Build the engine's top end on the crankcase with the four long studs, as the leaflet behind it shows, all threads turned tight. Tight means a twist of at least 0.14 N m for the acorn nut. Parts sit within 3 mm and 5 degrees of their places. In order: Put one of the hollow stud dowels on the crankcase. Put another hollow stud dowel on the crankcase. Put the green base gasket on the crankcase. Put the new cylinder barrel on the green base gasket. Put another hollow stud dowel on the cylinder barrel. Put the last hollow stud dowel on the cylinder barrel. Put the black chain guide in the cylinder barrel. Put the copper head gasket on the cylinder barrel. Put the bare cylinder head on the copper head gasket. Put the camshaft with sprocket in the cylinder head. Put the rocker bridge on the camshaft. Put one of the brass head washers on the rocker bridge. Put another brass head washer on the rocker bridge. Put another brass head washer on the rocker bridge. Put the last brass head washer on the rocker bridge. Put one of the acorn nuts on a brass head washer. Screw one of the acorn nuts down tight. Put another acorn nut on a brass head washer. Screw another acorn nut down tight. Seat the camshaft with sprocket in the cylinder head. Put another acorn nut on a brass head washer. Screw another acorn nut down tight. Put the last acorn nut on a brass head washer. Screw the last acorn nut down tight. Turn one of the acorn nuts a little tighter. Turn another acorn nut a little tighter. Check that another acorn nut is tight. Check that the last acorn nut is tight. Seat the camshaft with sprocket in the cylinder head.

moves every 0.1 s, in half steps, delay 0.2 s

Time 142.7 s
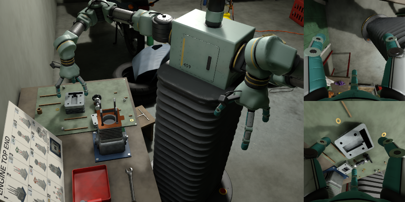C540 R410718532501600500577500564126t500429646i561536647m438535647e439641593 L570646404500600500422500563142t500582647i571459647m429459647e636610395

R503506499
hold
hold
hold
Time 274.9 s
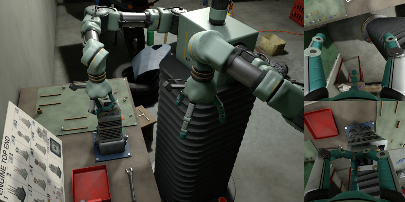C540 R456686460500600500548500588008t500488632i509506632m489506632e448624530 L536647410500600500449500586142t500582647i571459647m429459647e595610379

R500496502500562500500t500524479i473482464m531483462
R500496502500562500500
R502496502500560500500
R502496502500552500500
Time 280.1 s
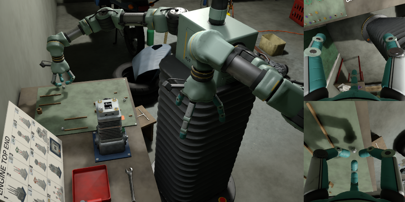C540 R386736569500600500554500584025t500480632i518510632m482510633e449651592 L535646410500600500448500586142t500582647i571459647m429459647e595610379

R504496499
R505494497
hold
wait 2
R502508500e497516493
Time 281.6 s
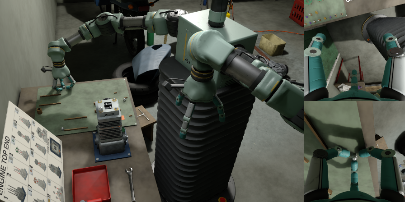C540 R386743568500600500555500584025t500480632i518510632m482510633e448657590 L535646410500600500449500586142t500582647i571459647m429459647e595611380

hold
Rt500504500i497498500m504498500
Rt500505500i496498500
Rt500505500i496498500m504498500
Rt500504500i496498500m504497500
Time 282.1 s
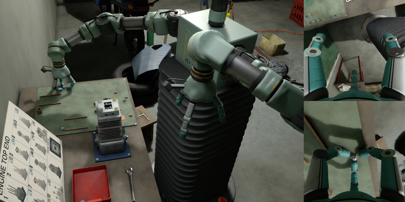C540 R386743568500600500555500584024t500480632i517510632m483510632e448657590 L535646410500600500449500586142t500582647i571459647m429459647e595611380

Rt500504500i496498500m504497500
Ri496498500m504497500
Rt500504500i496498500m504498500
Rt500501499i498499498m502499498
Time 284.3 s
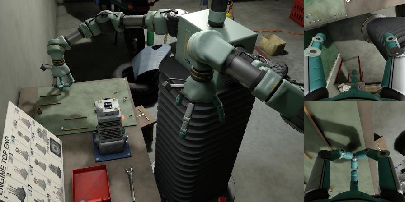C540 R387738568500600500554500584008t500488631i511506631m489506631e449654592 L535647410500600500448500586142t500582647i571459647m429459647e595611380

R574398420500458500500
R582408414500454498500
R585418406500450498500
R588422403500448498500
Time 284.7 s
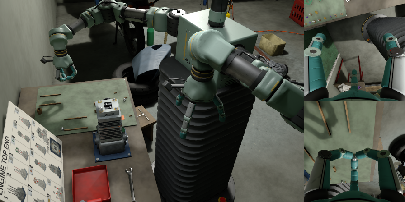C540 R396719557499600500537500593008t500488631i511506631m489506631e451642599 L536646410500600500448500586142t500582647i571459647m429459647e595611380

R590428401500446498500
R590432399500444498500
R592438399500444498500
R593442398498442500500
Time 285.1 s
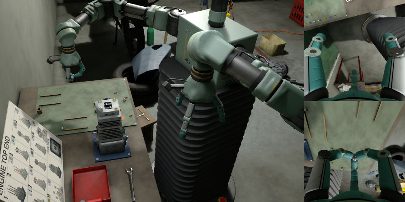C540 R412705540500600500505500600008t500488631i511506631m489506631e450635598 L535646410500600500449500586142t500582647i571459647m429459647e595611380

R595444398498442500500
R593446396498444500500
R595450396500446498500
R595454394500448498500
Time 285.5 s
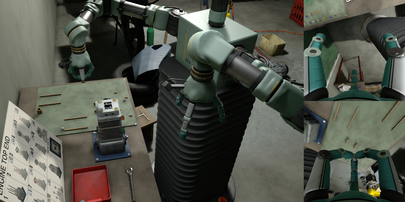C540 R428694521499600500469500595008t500488631i511506631m489506631e447629589 L535647410500600500449500586142t500582647i571459647m429459647e595611380

R597456394500450498500
R595460394500452500500
R595464396498456500500
R592472401498462500500
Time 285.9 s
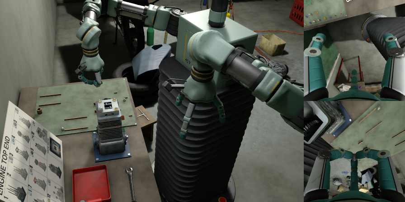C540 R445686501500600500439500579008t500488631i511506631m489506631e444623571 L535647410500600500449500586142t500582647i571459647m429459647e595611380

R580480413498472500500
R564492431500482500500
R543504455
R525512478498496498500
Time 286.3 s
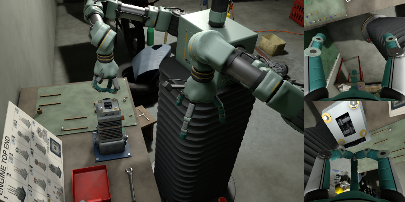C540 R462681483500600500421499562008t500488631i511506631m489506631e445618551 L536647410500600500449500586142t500582647i571459647m429459647e595611380

R509512494
hold
R499502504
hold
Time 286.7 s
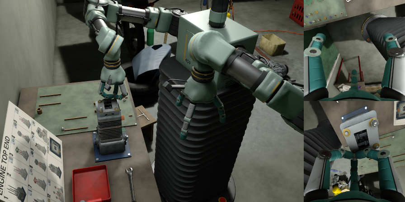C540 R468682476500600500419500559008t500488631i511506631m489506631e445619543 L536647410500600500449500586142t500582647i571459647m429459647e595611380

hold
hold
hold
hold
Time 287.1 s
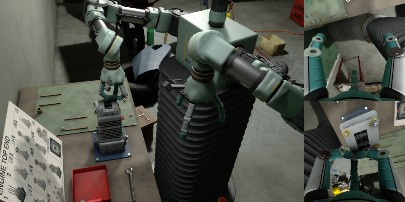C540 R468683476500600500419500559008t500488631i511506631m489506631e445619543 L536647410500600500449500586142t500582647i571459647m429459647e595611380

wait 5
R501498506
hold
hold
hold
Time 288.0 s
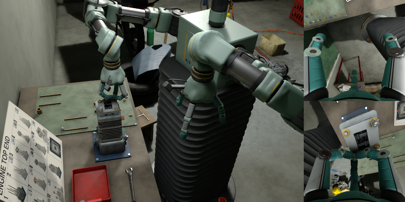C540 R467683476500600500419500559008t500488631i511506631m489506631e445619543 L536647410500600500449500586142t500582647i571459647m429459647e595611380

R500498502
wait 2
R501502504
R501504504500500502500
R501506504
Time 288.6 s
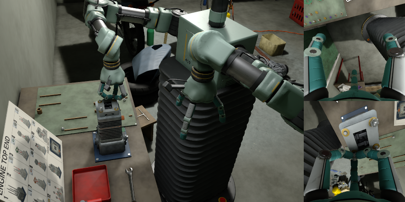C540 R467683476500600500419500559008t500488631i511506631m489506631e445619544 L536647410500600500449500586142t500582647i571459647m429459647e595611380

R502506502
R502506502
R502506502
hold
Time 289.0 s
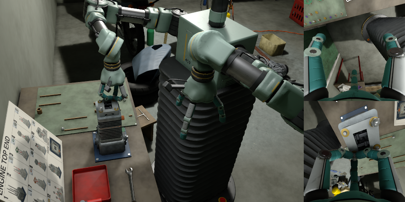C540 R467684477500600500419500559008t500488631i511506631m489506631e445620543 L536647410500600500449500586142t500582647i571459647m429459647e595611380

hold
R499502504500518500500
R500502502500542498500m508495494
R500500502500578498500
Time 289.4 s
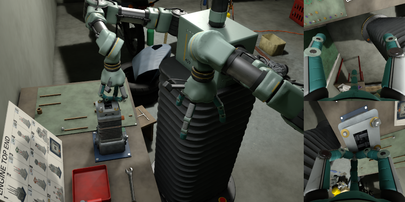C540 R467685477499600500419500559008t500488631i511506631m489506631e445620543 L536647410500600500449500586142t500582647i571459647m429459647e595611380

R500500502500606500500
R500502502500624500500i492496494
R502502502500628500500
R501500504500630500500
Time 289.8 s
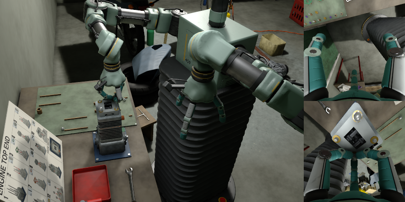C540 R467685477500600500457500590008t500488631i510506631m489506631e445623543 L536647410500600500449500586142t500582647i571459647m429459647e595611380

R501500504500630500500
R499500504500630500500
R501500504500630500500
R502500502500630500500
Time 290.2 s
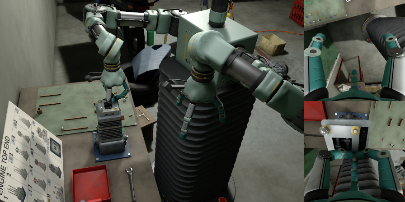C540 R467685477500600500536500593008t500488631i511506631m489506631e444627543 L536647410500600500449500586142t500582647i571459647m429459647e595611380

R502500502500630500500
R502500502500628500500
R502500502500628500500
R502500502500628500500e500542492
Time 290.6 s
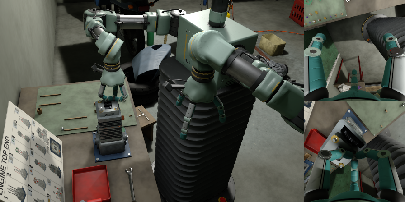C540 R467685477500600500593500537008t500488631i511506631m489506631e443632543 L536647410500600500448500586142t500582647i571459647m429459647e595611380

R502500502500628500500
R502500502500628500500
R502500502500628500500
R502500502500630500500
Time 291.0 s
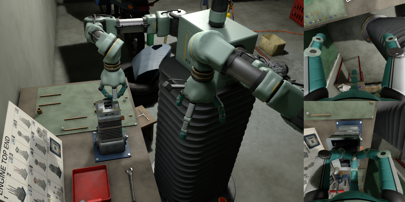C540 R467685477500600500591500459008t500488631i511506631m489506631e443639542 L536647410500600500449500586142t500582647i571459647m429459647e595611380

R502500502500630500500e504526491
R502500502500628500500
R502500502500624500500
R502500502500610500500
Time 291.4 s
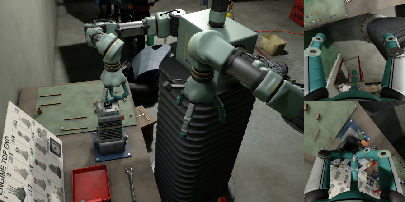C540 R467685477500600500533500406008t500488631i511506631m489506631e444645540 L536647410500600500449500586142t500582647i571459647m429459647e595611380

R500500502500590500500
R500500502500556500500
hold
hold
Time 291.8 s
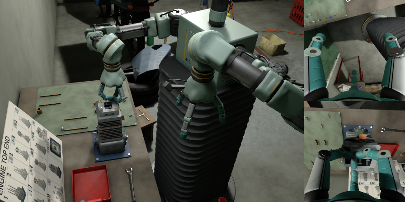C540 R467685477500600500468500405008t500488631i511506631m489506631e445649539 L536647410500600500449500586142t500582647i571459647m429459647e595610380

hold
R502498502500496500500t500504497i494497496m506496496
R501494504500492500500t500501499i498499499m502499499
R501492504500478500500t500499500i501500500m499500500
R501492504500460500500t500498500i502501500m498501500
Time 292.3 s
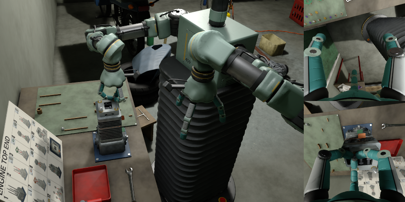C540 R467685477500600500463500407008t500488631i511506631m489506631e445650539 L536647410500600500449500586142t500582647i571459647m429459647e595610380

R502490502500424500500t500497500i503501500m497502500
R500490502500390500500
R500490502500368500500t500498500
R499494504500362498500
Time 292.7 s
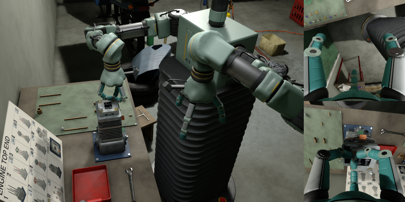C540 R467684477500600500486500401013t500486631i513507632m487507632e444647539 L536647410500600500449500586142t500582647i571459647m429459647e595610380

R501496504500362498500t500499500i501501500m499501500
R502498502498360498500t500499501
R502498502498360500500t500499501i501501501m499501501
R502498502498360500500t500499501e502468502
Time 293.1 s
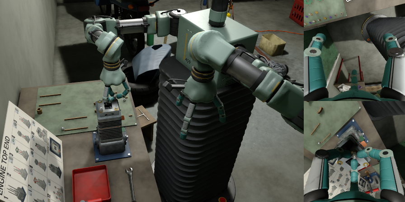C540 R467684477500600501565501424017t500484631i514508632m486508632e443639541 L536647410500600500449500586142t500582647i571459647m429459647e595610380

R501498504500360500500
R501498504500360500500
R500496502500360500500
R502496502498360500500
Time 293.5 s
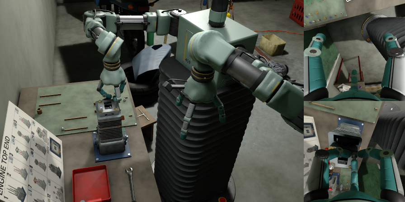C540 R467684477500600500600500502019t500483632i515508632m485509633e443633542 L536647410500600500449500586142t500582647i571459647m429459647e595611380

R502498502498360500500
R501498504500360500500
R501498504500360500500e504476501
R502498502500360500500
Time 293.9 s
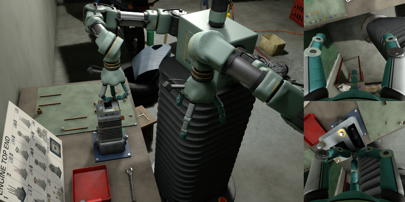C540 R467684476500600500562500578019t500483633i515509633m485509633e444626543 L536647410500600500449500586142t500582647i571459647m429459647e595611380

R502498502500360500500
R501496504500360500500
R501496504500360500500
R501498504500360498500
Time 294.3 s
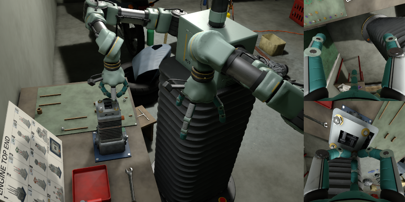C540 R467684476500600500479500598019t500483633i515509633m485509633e445621543 L536647410500600500449500586142t500582647i571459647m429459647e595611380

R502500502500360498500
R500502502498364500500
R500504502498384500500
R499504504500414500500
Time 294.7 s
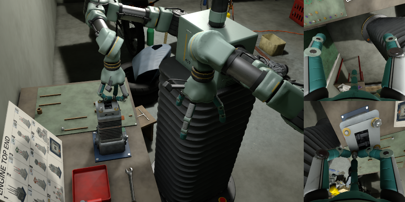C540 R467684477500600501411500546019t500483633i515509633m485509633e446616543 L536647410500600500449500586142t500582647i571459647m429459647e595611380

R501502504500450500500
hold
hold
hold
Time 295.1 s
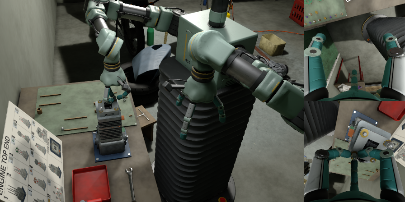C540 R467685477500600500401500488019t500483633i515509633m485509633e447614543 L536647410500600500449500586142t500582647i571459647m429459647e595611380

R500498502500506500500t500504500i496498500m504498500
R500498502500514500500t500505500
R502498502500534500500t500505500i496498500m505497500
R501498504500554500500t500504500i495498500m505497500
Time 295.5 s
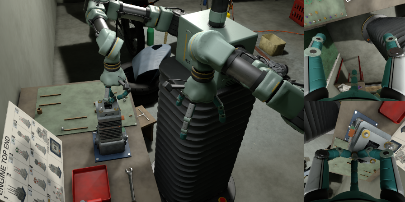C540 R467685477500600500401500487018t500483633i515508633m485509633e447614543 L536647410500600500449500586142t500582647i571459647m429459647e595611380

R501498504500586500500t500499500i498499500m502499500
R502498502500614500500t500502498i496498497m503498497e494524497
R502498502500630500500t500505496i493496494m507496494
R502498502500636500500t500508495i490495492m509494492
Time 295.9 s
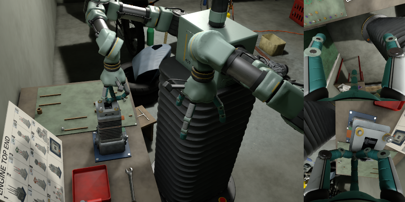C540 R467685477500600500402500518010t500487633i512507634m489507634e446616543 L536647410500600500449500586142t500582647i571459647m429459647e595611380

R502498502500636502500
R502496502500636502500
R501496504500636500500t500506496
R499496504500636500500e494532499
